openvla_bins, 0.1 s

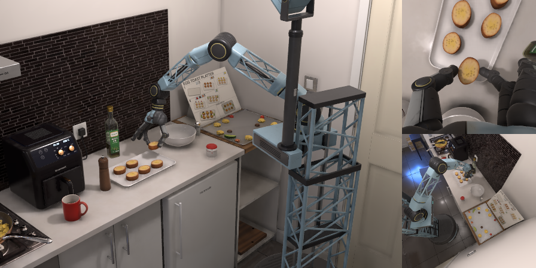R -252 44 2887, -12 98 16, -90 -18 39, 46, tips 0 -36 176, 30 111 168, 0 33 178, -30 110 168. Camera 1354, 0 -91 -42

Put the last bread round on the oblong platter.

119 138 127 128 131 129 52 128 128 128 128 128 128 128 128 128 128 128 128
